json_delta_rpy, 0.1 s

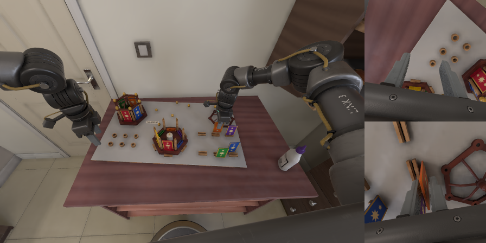R 587 -281 73, 0 0 -100, 98 -19 0, 16. L 498 271 205, 0 0 -100, 98 19 -1, 50. Base. Camera 128 -12 664, 65 -10 -75, -15 -99 0

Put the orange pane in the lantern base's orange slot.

{"right": {"grip": 0.02}}
